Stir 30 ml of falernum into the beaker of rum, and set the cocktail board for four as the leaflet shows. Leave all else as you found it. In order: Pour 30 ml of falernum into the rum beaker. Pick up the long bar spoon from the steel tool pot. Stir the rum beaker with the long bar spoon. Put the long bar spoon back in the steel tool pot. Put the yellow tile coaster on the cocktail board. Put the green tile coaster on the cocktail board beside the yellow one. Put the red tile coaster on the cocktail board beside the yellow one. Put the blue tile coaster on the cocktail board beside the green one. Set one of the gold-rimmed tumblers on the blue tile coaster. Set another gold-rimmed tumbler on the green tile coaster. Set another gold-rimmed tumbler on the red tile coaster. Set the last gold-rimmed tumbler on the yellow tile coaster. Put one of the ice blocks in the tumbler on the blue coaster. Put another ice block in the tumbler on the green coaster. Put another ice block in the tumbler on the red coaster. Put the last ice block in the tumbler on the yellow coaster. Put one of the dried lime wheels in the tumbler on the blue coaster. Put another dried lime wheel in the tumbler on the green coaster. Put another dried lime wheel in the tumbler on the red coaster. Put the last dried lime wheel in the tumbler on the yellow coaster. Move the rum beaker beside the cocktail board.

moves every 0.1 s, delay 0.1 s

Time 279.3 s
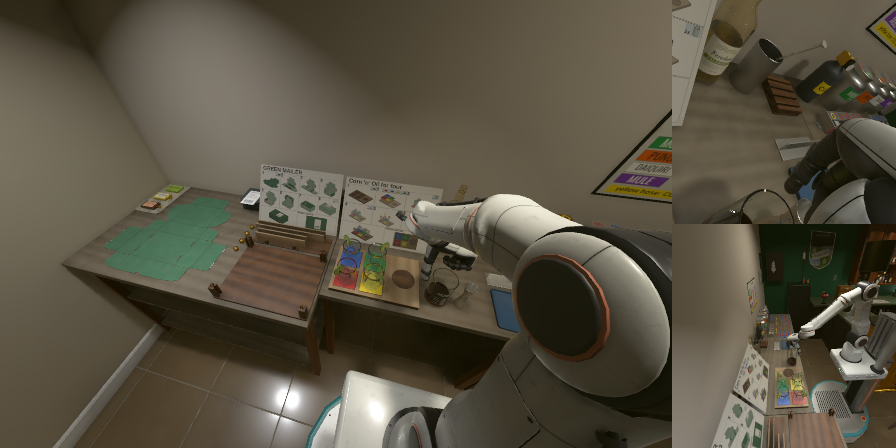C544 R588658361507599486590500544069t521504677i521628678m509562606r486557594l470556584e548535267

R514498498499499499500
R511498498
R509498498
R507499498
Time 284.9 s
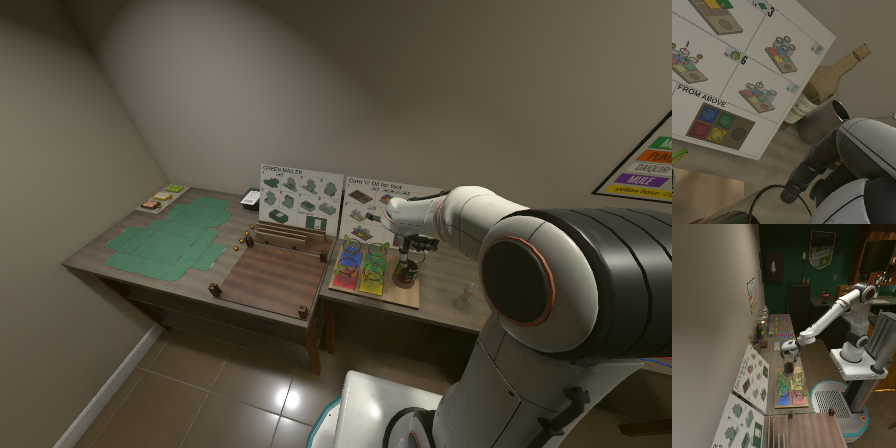C544 R569661378513599488569500572055t521514677i522615678m509564589r486561579l469559573e546537274

R500509500
R500515500
R500516499
R500512499
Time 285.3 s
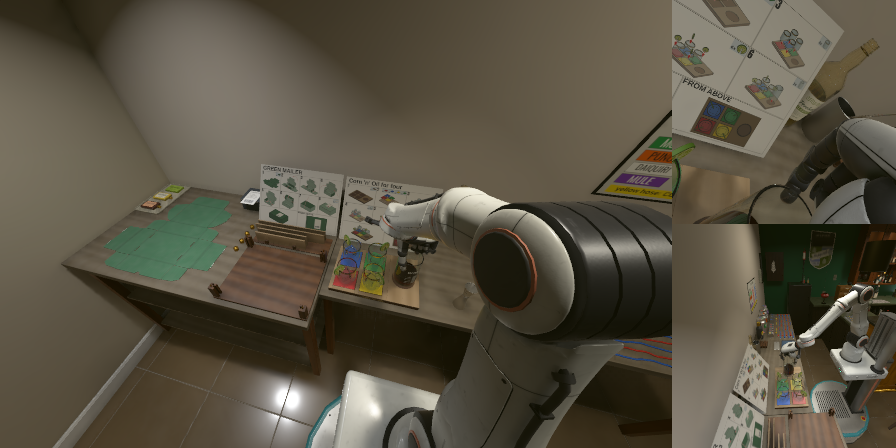C544 R568666378512598488569500572055t521514677i522615678m509564589r486561579l469559573e545537277

R500507499
R501502499
hold
hold
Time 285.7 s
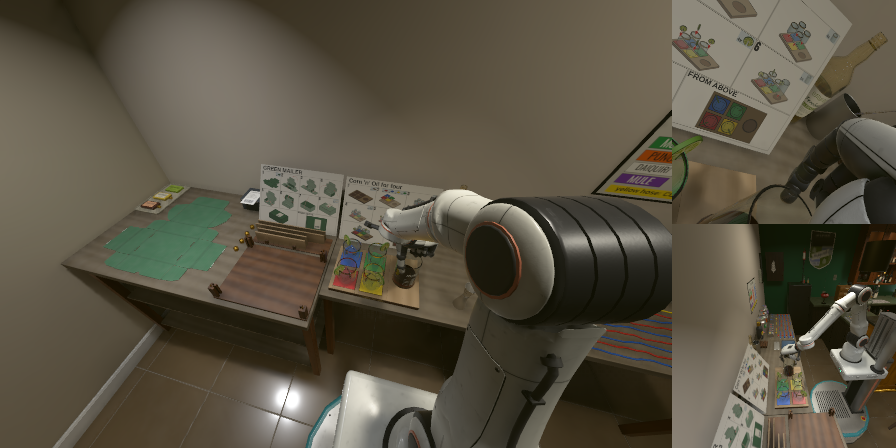C544 R569670378513599488569500572055t521514677i522615678m509564589r486561579l469559573e545538280

hold
hold
R500499499t502525498i502476497
Rt500509500i500492500
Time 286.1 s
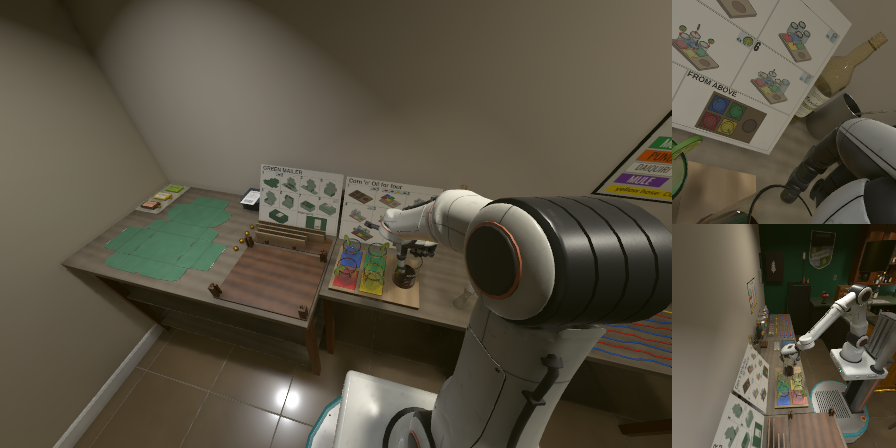C544 R569670378512599488569500572055t521514677i522615678m509564589r486561579l469559573e545538280

Rt500499500i500501500
Rt500499500i500501500
Rt500499500i500502500
Rt500498500i500502500
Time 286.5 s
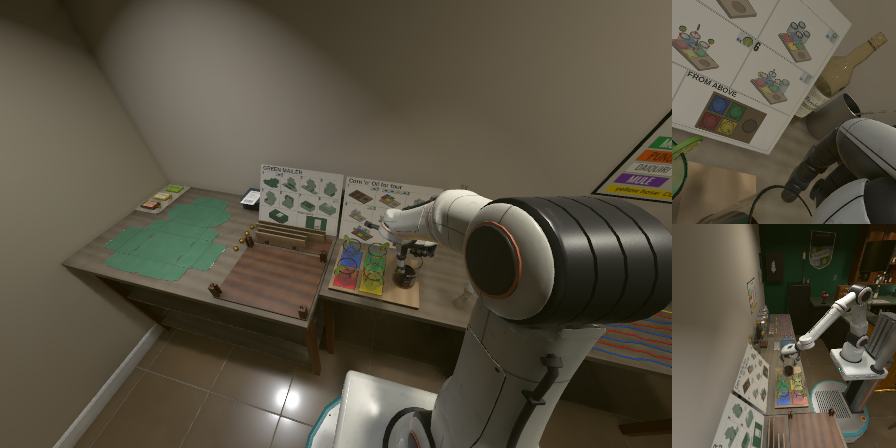C544 R568670379513599488569500572058t521511677i522617678m509564589r486561579l469559573e545538280

Rt500495500i500506500m500499503r500499502l500499502
Rt501491500i500511500m500499508l501498505
Rt501494500i500509500m500499508r500497508l500498504
Rt501498500m500500509r500498505l501498508
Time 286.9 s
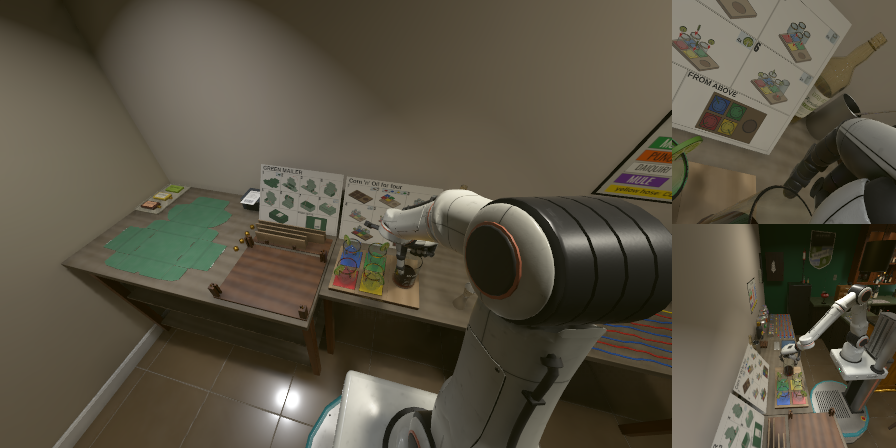C544 R568669379513599488569500572068t521505677i522626678m509563594r486560582l469557576e545538280

R501498498t500501500m500500508r500496506
R501491498m500499507r500497505l501499506
R501481497m500499505
R503469492500500500500r500500503l501500502
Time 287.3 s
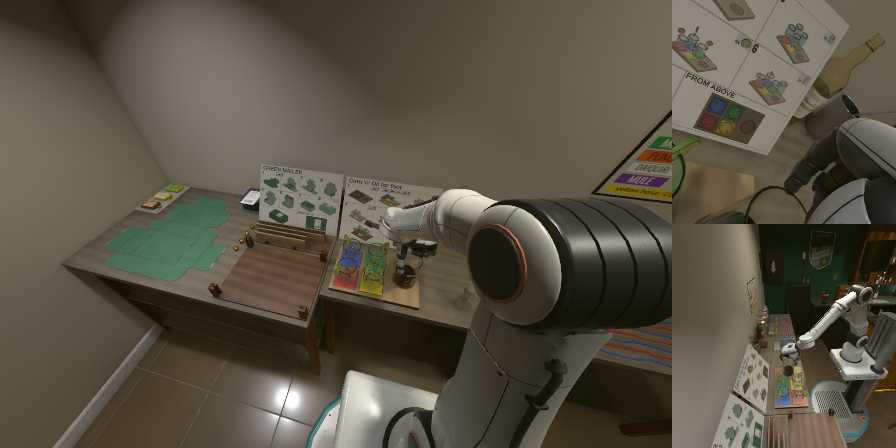C544 R569667378513599488569500572069t521505677i522628678m509562604r486555590l469556583e545538279

R506460486r500501502
R510455476
R512455468r500501502
R513460466
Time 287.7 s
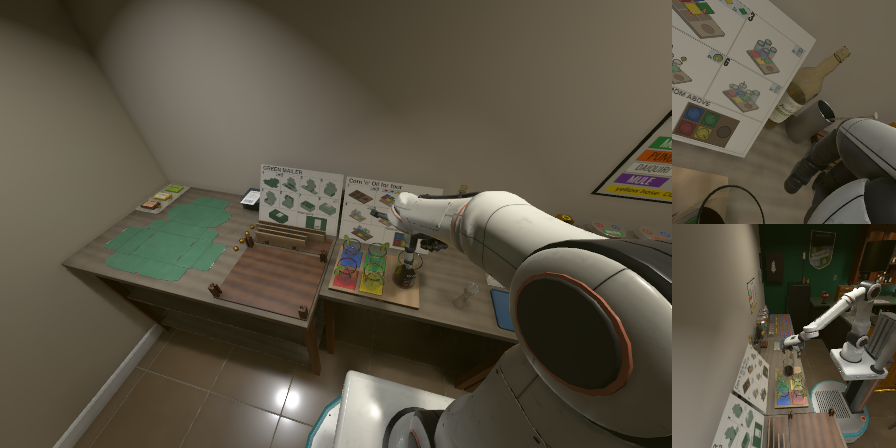C544 R572650371513599489569499573069t521505677i522628678m509562605r486556592l470556584e546534264

R512468469
R510478477
R506486485
R503494493
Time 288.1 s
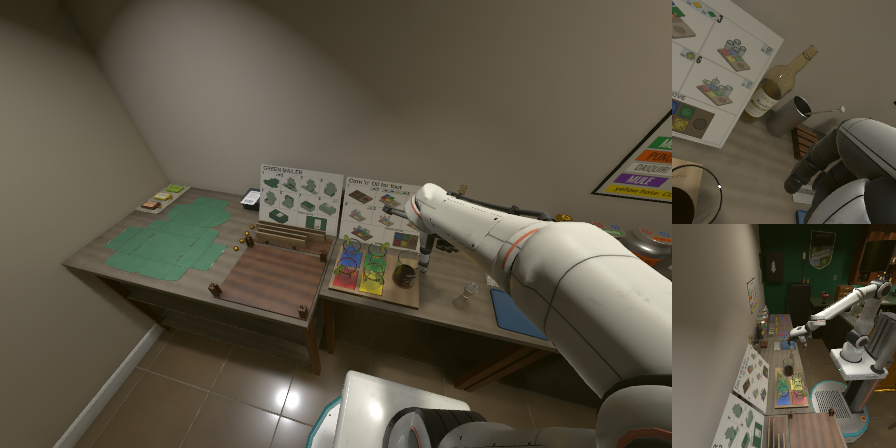C544 R576638360512599489569499573069t521505677i522628678m509562605r486557593l470556584e546533245

hold
hold
hold
hold
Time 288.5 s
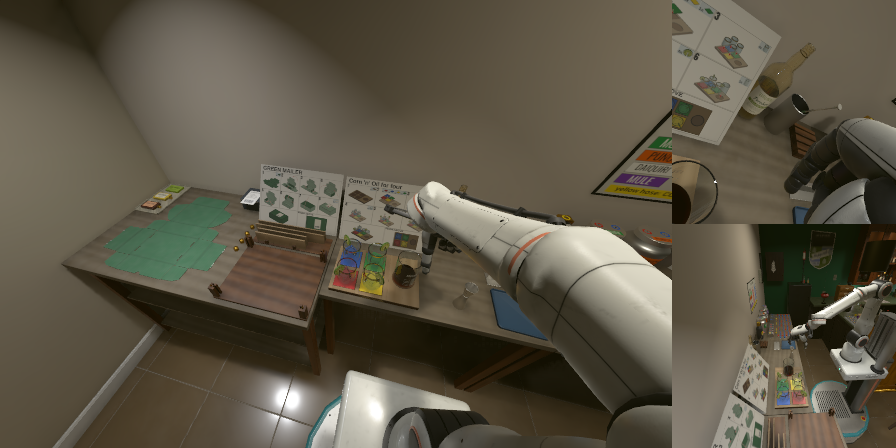C544 R576637359513599488569500573069t521505677i522628678m509562605r486557593l470556584e546534243

hold
hold
hold
hold
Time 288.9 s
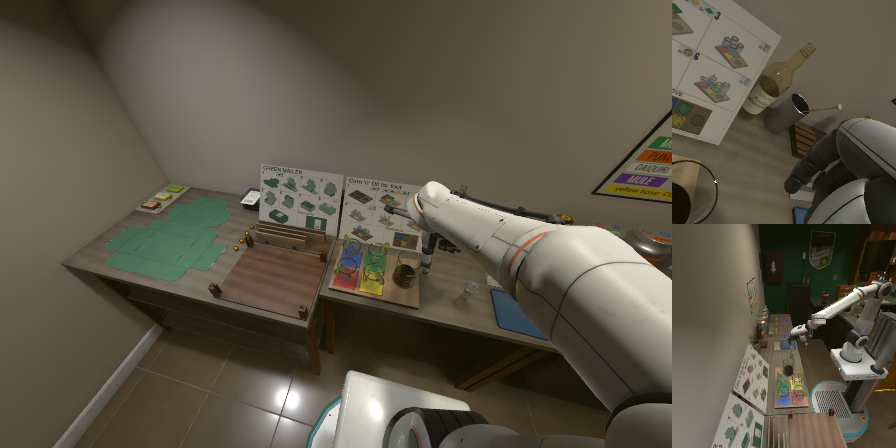C544 R576637359513598488569500573069t521505677i522628678m509562605r486557593l470556584e546534243

hold
hold
hold
hold
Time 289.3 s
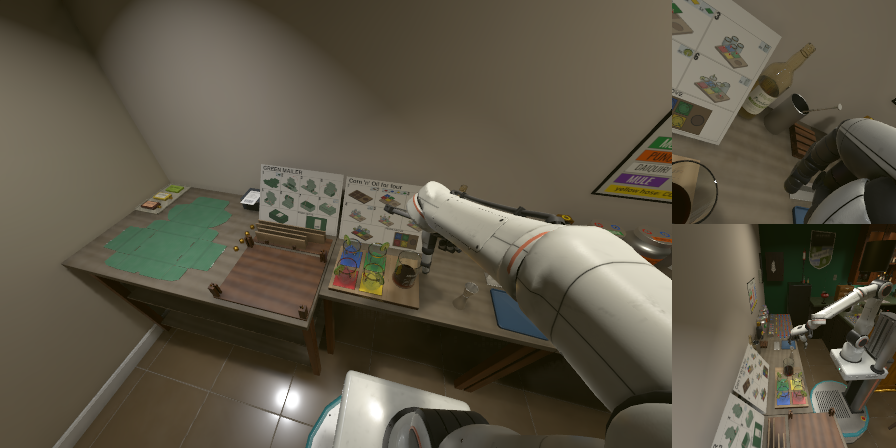C544 R576637359513598488569500573069t521505677i522628678m509562605r486557593l470556584e546534243

hold
hold
hold
hold
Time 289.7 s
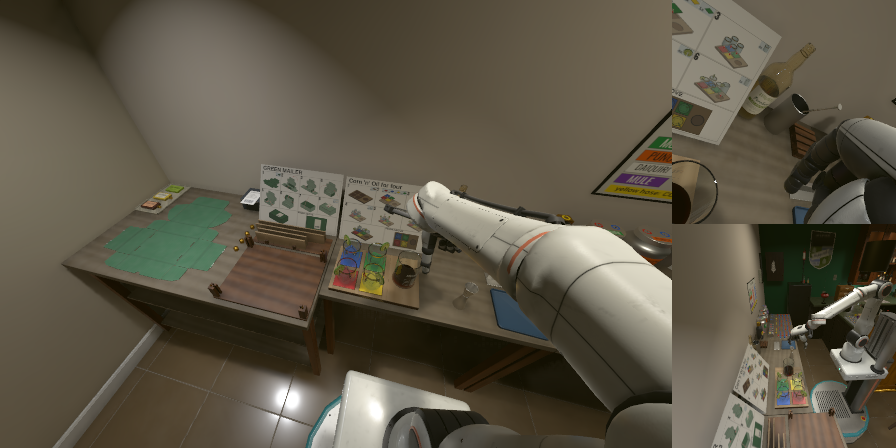C544 R576637359513598488569500573069t521505677i522628678m509562605r486557593l470556584e546534243

done
